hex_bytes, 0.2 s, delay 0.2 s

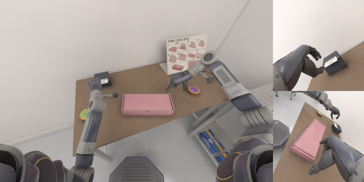R 242 480 407, 0 100 0, -100 0 0, 71, tips 15 -12 123, 15 104 124, 6 44 74, -10 40 67, -21 39 60. L -257 501 481, -23 71 67, 23 71 -67, 30, tips 15 -24 124, 23 -69 125, 6 -70 126, -10 -40 66, -21 -39 60. Base. Head 0 50. Camera 633, 0 77 64, 100 0 0

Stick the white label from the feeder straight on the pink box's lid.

80080080080080080042080080080080080080080080080080080080080080080080184C8AB800800800AF9800800800800800800800800800800800800800800800800800800800800
